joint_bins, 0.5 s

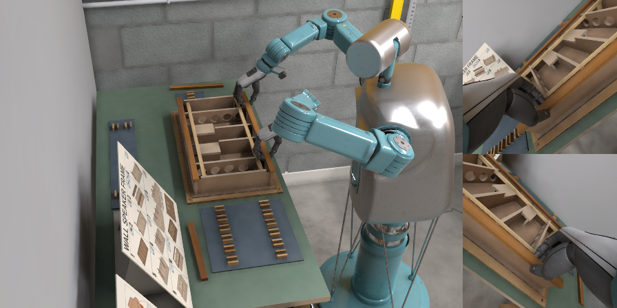R joints 120 65 -108 118 70 -54 44, 537 -255 82, 3 1 -100, 95 30 3, 13, tips 14 32 124, 21 60 125, 4 61 125. L joints 128 14 -109 126 72 -89 129, 441 49 80, 3 0 -100, -95 -30 -3, 13, tips 15 -33 124, 21 -61 125, 4 -61 125. Torso joints 214. Base. Camera 385 1507 1197, 9 -79 -61, -99 -12 1

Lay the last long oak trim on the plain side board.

126 129 127 127 127 130 127 0 128 128 128 128 128 128 128 128 128 126 126 127 126 127 128 129 0 128 126 127 128 128 128 128 128 127 128 128 128 128
